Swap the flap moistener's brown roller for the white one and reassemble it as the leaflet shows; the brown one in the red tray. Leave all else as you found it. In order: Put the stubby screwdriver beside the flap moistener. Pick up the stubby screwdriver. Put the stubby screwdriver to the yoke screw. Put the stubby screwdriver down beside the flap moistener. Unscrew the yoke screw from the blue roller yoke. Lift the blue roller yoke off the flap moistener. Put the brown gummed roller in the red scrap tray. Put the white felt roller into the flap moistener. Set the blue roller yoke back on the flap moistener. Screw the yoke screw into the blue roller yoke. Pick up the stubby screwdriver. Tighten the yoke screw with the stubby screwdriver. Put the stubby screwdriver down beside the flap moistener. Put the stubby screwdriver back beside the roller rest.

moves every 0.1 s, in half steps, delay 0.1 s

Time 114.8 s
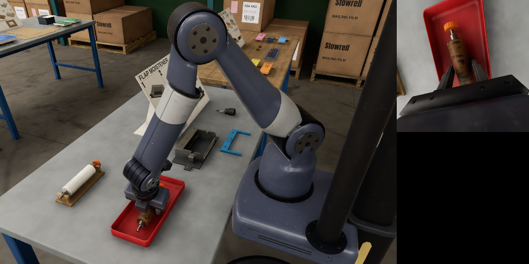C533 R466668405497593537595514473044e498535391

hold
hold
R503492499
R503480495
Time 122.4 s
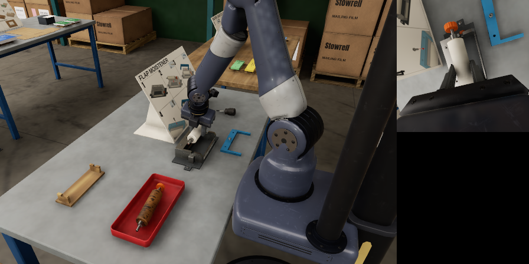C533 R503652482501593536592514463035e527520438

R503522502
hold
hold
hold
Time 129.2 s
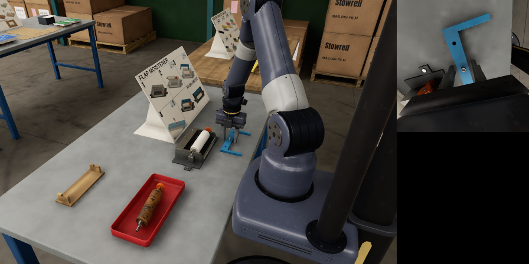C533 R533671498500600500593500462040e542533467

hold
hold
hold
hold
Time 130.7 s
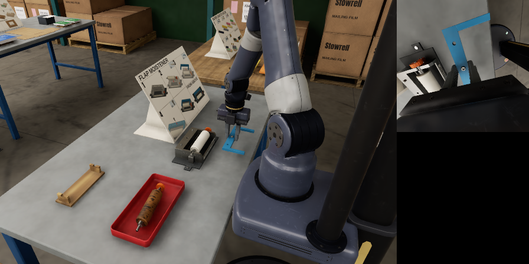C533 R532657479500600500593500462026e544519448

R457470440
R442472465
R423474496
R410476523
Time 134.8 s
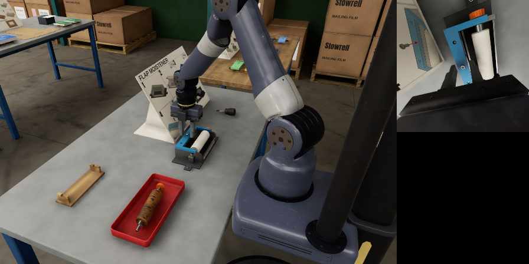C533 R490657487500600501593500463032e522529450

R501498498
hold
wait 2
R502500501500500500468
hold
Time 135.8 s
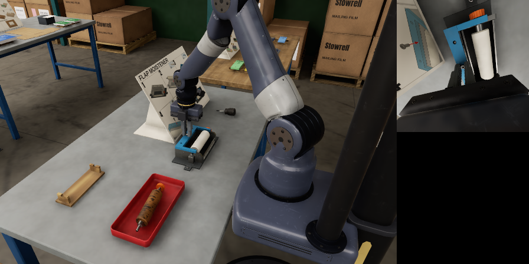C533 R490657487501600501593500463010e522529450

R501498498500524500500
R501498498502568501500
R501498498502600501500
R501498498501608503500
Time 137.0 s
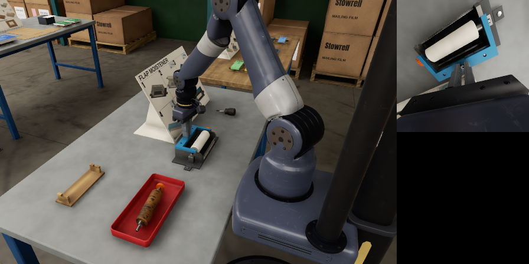C533 R490657488500600501422501438010e522528450

R501498498499610502500
R501498498499610502500
R501498498501612503500
R501498498502610501500
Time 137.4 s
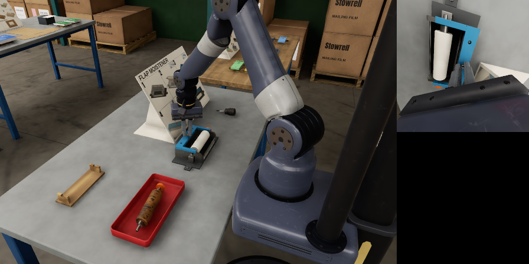C533 R490657488500600501401500516010e522529451

R501498498502610501500
R501498498501610503500
R501498498501610503500
R501498498501610503500
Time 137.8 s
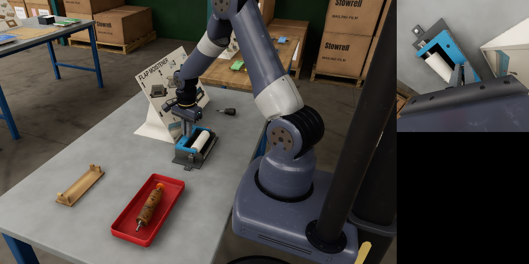C533 R490657488500600501436500577010e522529450

R501498498501610503500
R501498498501610503500
R501498498500612500500
R501498498500612500500
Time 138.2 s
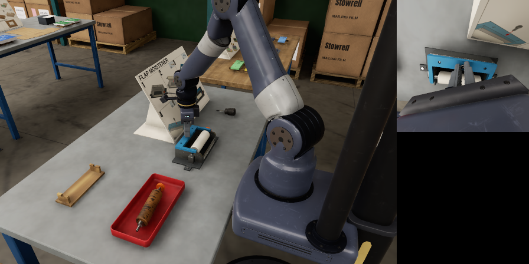C533 R490657488500600501513499599010e522529451

R501498498502584501510
R500498500502540501507
R500500500500510500500
hold
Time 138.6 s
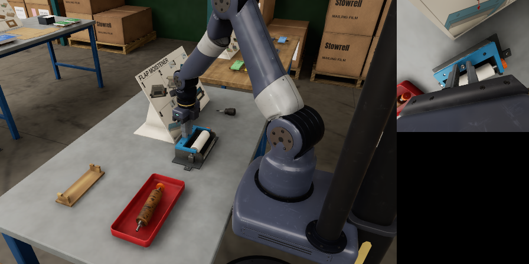C533 R490657487501600501558499581017e522529450

R503500499500476500500
R503498499500436500500
R500498500500406500500
R500498500498396499500
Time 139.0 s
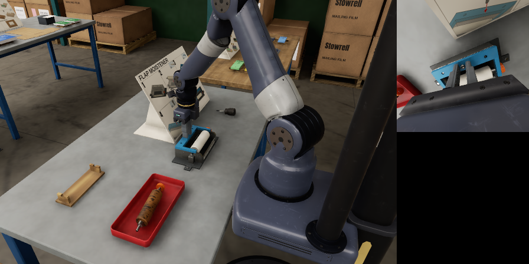C533 R490657487500600501521499598017e522528450

R501500498498396499500
R503500499500396500500
R503500499500396500500
R502498501498396499500
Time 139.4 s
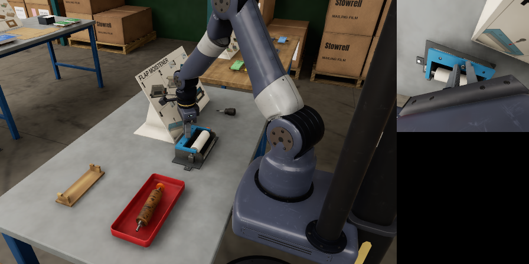C533 R490657487500600501454499589017e523528451

R500498500499396497500
R500498500500396500500
R501500498500396500500
R503500499500396500500
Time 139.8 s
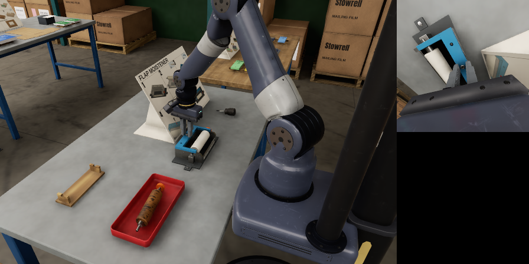C533 R490657488500600501405500532017e523529451

R501500498499396497500
R500498500499396497500
R500498500500394500500
R503498499500396500500
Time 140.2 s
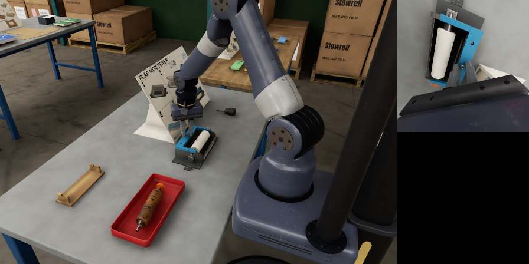C533 R490657487501600501411501455017e522529451

R503500499498396499500
R500500500499394497500
R500500500501396498500
R501498498500396500500
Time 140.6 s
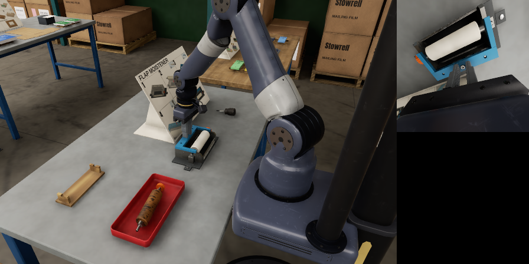C533 R490657488501600501468501405017e522529451

R503498499498396499500
R503498499498396499500
R500500500500396500500
R500500500500396500500
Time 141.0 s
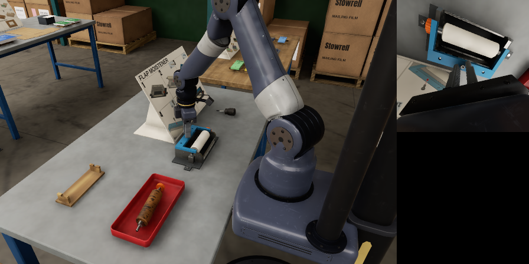C533 R490657487500600500544500410017e522529451

R503500499501396498500
R503498499501396498500
R501498498500396500500
R500498500498396499500
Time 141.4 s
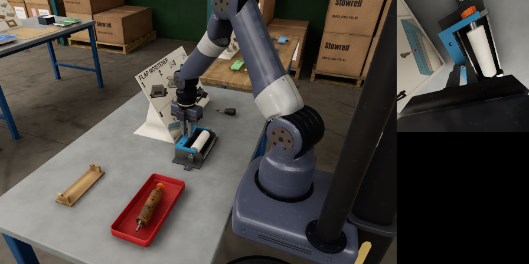C533 R490657487500600501594500467017e522528450

R502500501498396499500
R500500500500398500500
R501500498500420500500
R501498498500460500500
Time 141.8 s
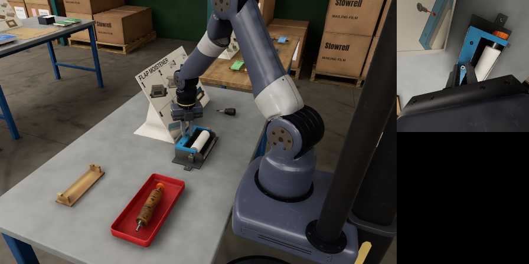C533 R490657488500600501591500541017e522529451

R503498499500490500500
hold
hold
R500500500500500500483
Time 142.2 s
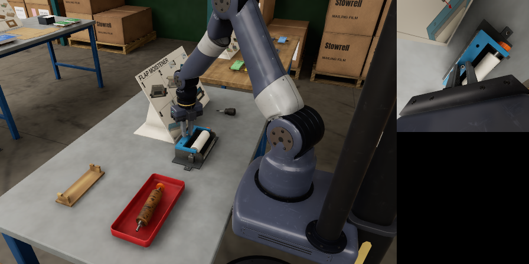C533 R491657487500600500587500550017e523528451

hold
hold
hold
R501498498500524500500
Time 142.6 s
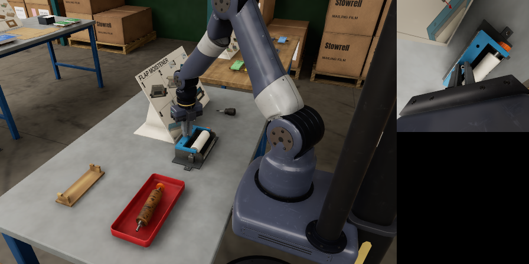C533 R490657488500600500587499550010e522529451

R501500498502566501500
R501500498502594501500
R501500498502602501500
R501500498499602502500
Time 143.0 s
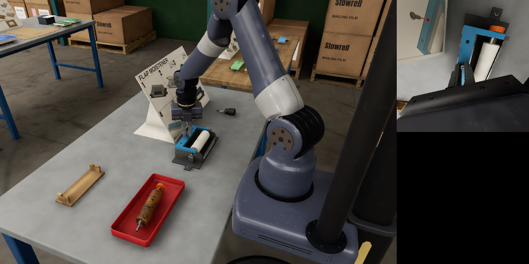C533 R490657488501600501600499491010e522528450

R501500498499604502500
R501500498499606502500
R501498498502604501500
R503498499502604501500
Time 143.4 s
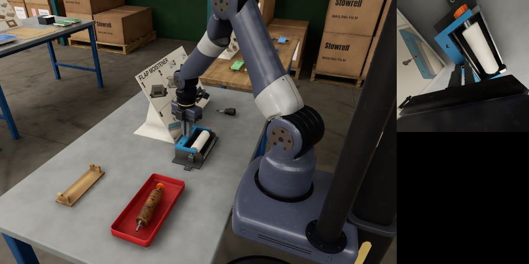C533 R490657488501600501565500424010e522529450

R503500499501604503500
R503500499499606502500
R503500499500604500500
R503500499500604500500
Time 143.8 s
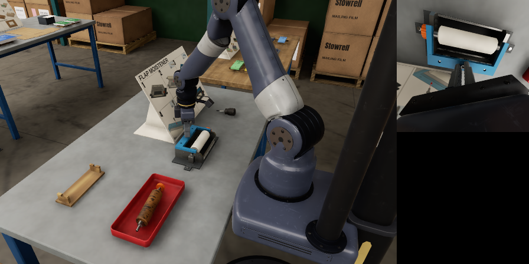C533 R490657488501600501492501400010e522529451

R503500499501602503500
R503500499502604501500
R503500499500606500500
R501500498499604502500
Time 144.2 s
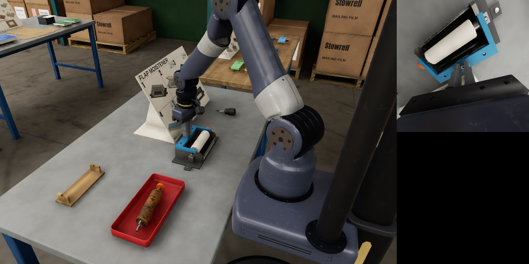C533 R490657488501600501424501435010e522529451

R501498498501604503500
R503498499502604501500
R503498499500602500500
R503500499499604502500
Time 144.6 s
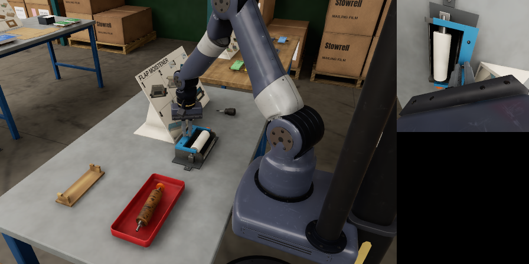C533 R490657488501600501401501516010e522529451

R503500499501606503500
R503500499502604501500
R503498499500604500500
R503498499500604500500
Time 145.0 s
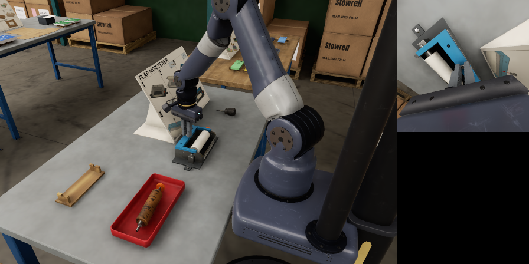C533 R490657488500600500442500581010e522529451

R503498499502604501500
R503498499502606501500
R503498499502604501500
R503498499502604501500
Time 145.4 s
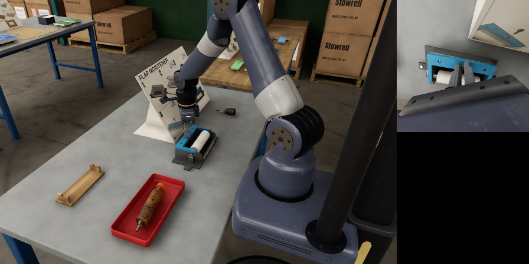C533 R490657488500600501516499599010e522529451

R503498499502604501500
R503498499502580501510
R503498499500540500507
hold
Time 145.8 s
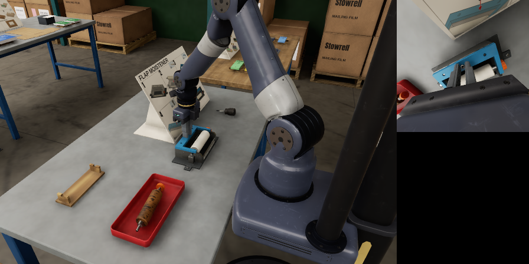C533 R491657487500600501559499581017e522529451

R500500500
R500500500500476500500
R500500500500434500500
R500498500500406500500
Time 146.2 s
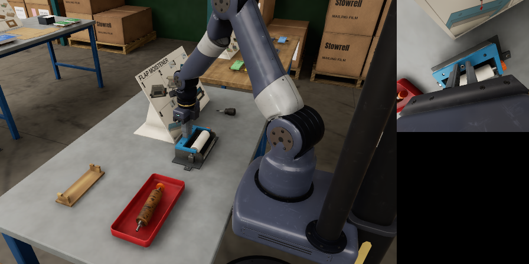C533 R491657488500600501540499592017e522529451

R500498500500396500500
R503498499500396500500
R503500499498396499500
R500500500499396497500
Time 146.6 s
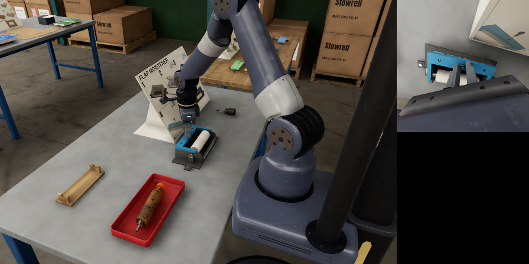C533 R491657488500600500455500589017e523529451

R500500500500394500500
R501498498500396500500
R503498499500396500500
R501500498499394497500
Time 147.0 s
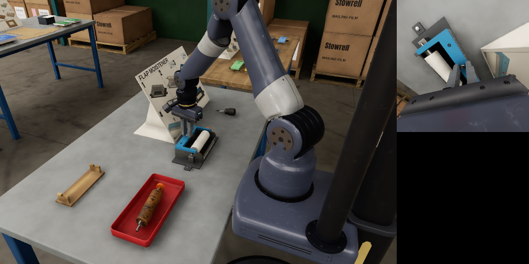C533 R491657487500600501408500540017e523529451

R502500501499396497500
R500498500498396499500
R503498499500396500500
R503500499500396500500
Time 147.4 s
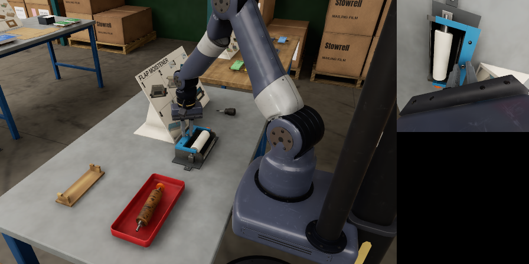C533 R491657488500600501411501455017e522529451

R500500500498396499500
R500498500499396497500
R501498498501396498500
R501500498500396500500
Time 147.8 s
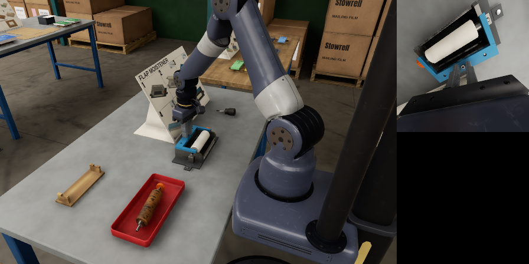C533 R491657487501600501459501409017e522529451

R502500501498396499500
R502498501498396499500
R501498498500396500500
R501500498500396500500
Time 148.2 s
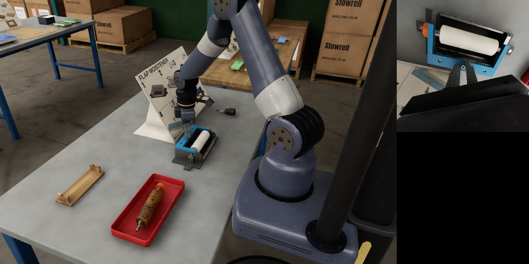C533 R491657488500600500534500406017e522529451

R502500501501394498500
R502498501501396498500
R501498498500396500500
R501500498498398499500
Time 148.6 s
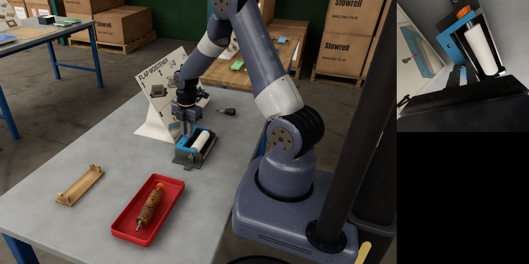C533 R491657487500600501594500467017e522529451

R502500501498396499500
R500500500500396500500
R501498498500394500500
R501498498501418498500
